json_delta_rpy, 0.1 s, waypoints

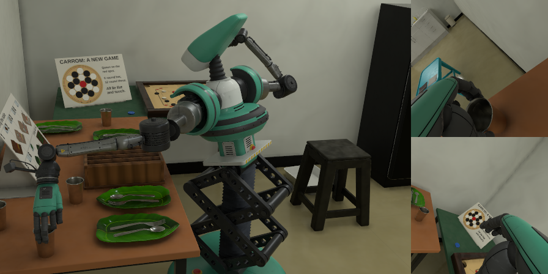R 366 -335 355, 46 8 -88, 87 15 47, 96, tips 15 -12 123, 21 106 124, 4 106 125, -13 107 122, -28 104 102. L 164 872 72, 0 1 -100, 69 -72 0, 52, tips 15 -11 124, 24 -78 125, 6 -79 126, -10 -40 66, -21 -39 60. Base. Camera -770 1625 816, 46 -81 -36, -86 -50 4

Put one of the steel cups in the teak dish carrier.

{"right": {"position": {"x": -0.3, "y": -0.2, "z": -0.3}, "thumb": {"thumb_x": -0.1, "thumb_y": 0.0, "thumb_z": 0.0}, "index": {"index_x": 0.1, "index_y": 0.0, "index_z": 0.0}}, "left": {"position": {"x": 0.3, "y": -0.4, "z": -0.1}, "rotation": {"roll": 0.0, "pitch": 0.4, "yaw": -0.2}, "grip": 0.36, "thumb": {"thumb_x": 1.0, "thumb_y": -22.1, "thumb_z": -3.0}, "index": {"index_x": -0.9, "index_y": 7.6, "index_z": -0.9}, "middle": {"middle_x": 0.0, "middle_y": 9.0, "middle_z": -2.0}, "ring": {"ring_x": 0.0, "ring_y": 0.0, "ring_z": -3.0}, "little": {"little_x": 0.0, "little_y": 0.0, "little_z": -2.0}}, "base": {"forward": 0.2, "left": -0.1, "turn_left": 0.0}}
